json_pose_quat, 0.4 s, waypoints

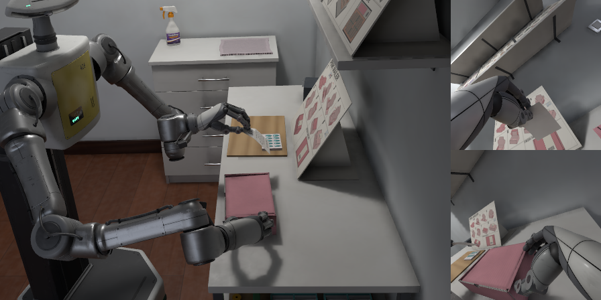R 697 -234 867, -23 86 -46, 96 28 4, 65, tips 12 11 134, 25 91 135, 6 91 135, -11 91 132. L 625 87 970, 84 23 -50, -48 -13 -87, 0, tips 18 -47 133, 25 -59 134, 7 -60 135, -11 -56 130. Base. Camera 950 -1261 1659, -24 84 -48, 97 25 -5
{"right": {"position": [0.697, -0.234, 0.867], "rotation": [0.405, -0.503, -0.691, -0.325], "gripper": 0.065, "thumb": [0.012, 0.011, 0.134], "index": [0.025, 0.091, 0.135], "middle": [0.006, 0.091, 0.135], "ring": [-0.011, 0.091, 0.132]}, "left": {"position": [0.625, 0.087, 0.970], "rotation": [0.400, -0.689, 0.524, -0.303], "gripper": 0.000, "thumb": [0.018, -0.047, 0.133], "index": [0.025, -0.059, 0.134], "middle": [0.007, -0.060, 0.135], "ring": [-0.011, -0.056, 0.130]}, "base": [0.000, 0.000, 0.000]}

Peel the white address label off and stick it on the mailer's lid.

{"right": {"position": [0.696, -0.234, 0.855], "rotation": [0.413, -0.513, -0.687, -0.308], "gripper": 0.064, "thumb": [0.012, 0.010, 0.134], "index": [0.016, 0.090, 0.135], "middle": [0.007, 0.091, 0.136], "ring": [-0.011, 0.092, 0.132]}, "left": {"position": [0.636, -0.015, 0.966], "rotation": [0.398, -0.688, 0.526, -0.303], "thumb": [0.012, -0.057, 0.128], "index": [0.023, -0.051, 0.132], "middle": [0.007, -0.057, 0.133]}}
